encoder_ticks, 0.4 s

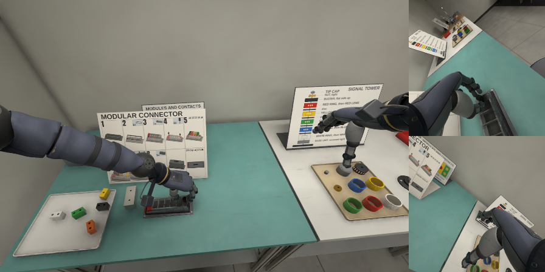R joints 19 123 -17 132 93 -43 42, 408 -364 336, 0 0 -100, 100 0 0, 96, tips 15 -12 123, 21 106 124, 4 106 125, -13 107 122, -28 104 102. L joints 101 22 -141 101 -32 12 113, 447 34 57, 0 0 -100, -2 100 0, 18, tips 15 -30 124, 24 -64 125, 6 -64 126, -10 -40 66, -21 -39 59. Torso joints 737. Base. Head -6 43. Camera 133 -8 654, 73 -7 -68, -10 -99 0
2267,3451,1858,3555,3105,1564,2521,96,15,-12,123,21,106,124,4,106,125,-13,107,122,-28,104,102,3192,2294,449,3192,1685,2179,3335,18,15,-30,124,24,-64,125,6,-64,126,-10,-40,66,-21,-39,59,737,0,0,2048,1981,2536

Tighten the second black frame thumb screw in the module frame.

2267,3451,1859,3555,3105,1564,2521,96,15,-12,123,21,106,124,4,106,125,-13,107,122,-28,104,102,3220,2273,405,3226,1719,2092,3387,18,15,-30,124,24,-64,125,6,-64,125,-10,-40,65,-21,-40,59,737,0,0,2048,1981,2536
